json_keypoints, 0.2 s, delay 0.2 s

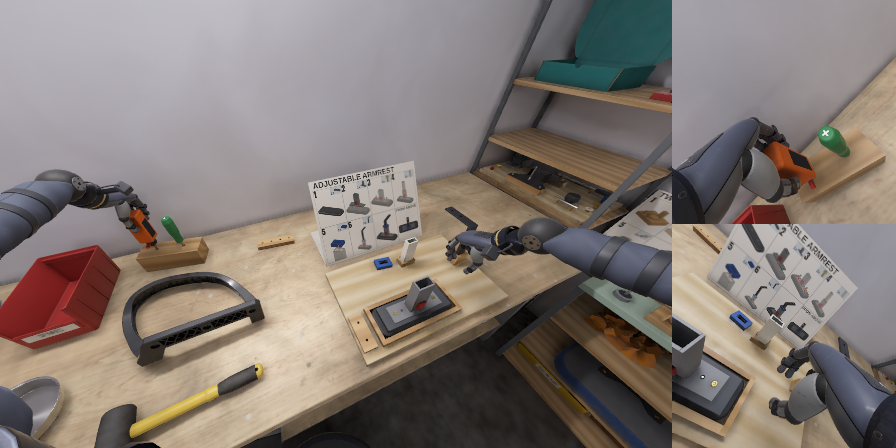R 584 -286 142, 0 0 -100, 86 50 0, 38, tips 15 20 124, 24 73 126, 6 74 125, -10 40 66, -21 39 60. L 581 688 189, -1 2 -100, -95 -31 0, 44, tips 15 -16 125, 21 -74 126, 5 -74 125, -12 -74 122, -28 -71 109. Base. Head 7 41. Camera 135 12 647, 75 10 -66, 13 -99 0
{"right": {"points": [584.5, -285.2, 262.4, 559.1, -300.3, 142.5, 609.4, -271.1, 142.2], "thumb": [15.2, 20.4, 124.3], "index": [23.9, 73.3, 125.6], "middle": [6.1, 73.7, 125.3], "ring": [-9.8, 39.9, 66.3], "little": [-21.4, 39.2, 60.1]}, "left": {"points": [581.6, 685.6, 308.9, 550.6, 678.5, 188.9, 611.0, 698.3, 189.0], "thumb": [15.1, -15.6, 124.5], "index": [20.9, -74.3, 125.8], "middle": [4.7, -74.2, 125.4], "ring": [-12.5, -73.7, 121.9], "little": [-28.0, -71.1, 109.3]}, "base": [0.0, 0.0, 0.000], "head": [0.130, 0.719]}

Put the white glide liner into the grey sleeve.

{"right": {"points": [614.7, -244.8, 278.3, 589.2, -258.6, 158.3, 639.5, -230.0, 158.2], "thumb": [15.1, 20.9, 124.3], "index": [23.9, 73.7, 125.5], "middle": [6.9, 73.5, 125.2], "ring": [-9.9, 39.9, 66.4], "little": [-21.2, 39.2, 60.2]}, "left": {"points": [580.9, 684.6, 345.7, 539.3, 674.1, 225.7, 620.7, 700.7, 225.8], "thumb": [15.0, -6.0, 124.1], "index": [20.9, -87.3, 125.8], "middle": [3.7, -86.4, 125.5], "ring": [-12.5, -86.7, 121.9], "little": [-28.0, -89.1, 109.3]}, "base": [-0.1, 0.0, 0.000]}
